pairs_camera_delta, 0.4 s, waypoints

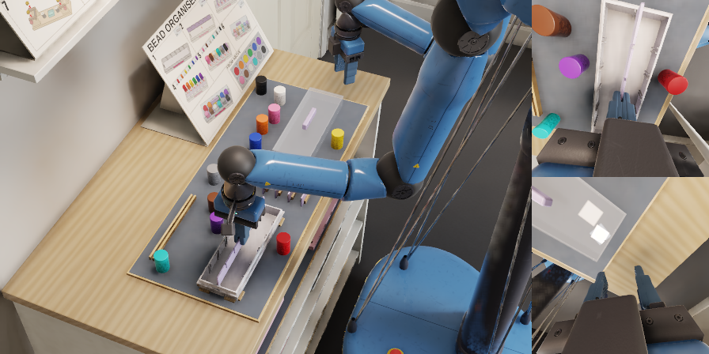R 204 -270 1998, 1 69 73, -37 -67 64, 46. L -52 126 1648, 2 67 74, 92 28 -28, 2. Base. Camera 1344, -1 -69 -72

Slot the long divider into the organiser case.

L: position x=+0 y=+12 z=+15 rotation rx=-1.7 ry=-0.4 rz=+0.4 grip=-2 | base forward=+0 left=+0 turn_left=+0.0
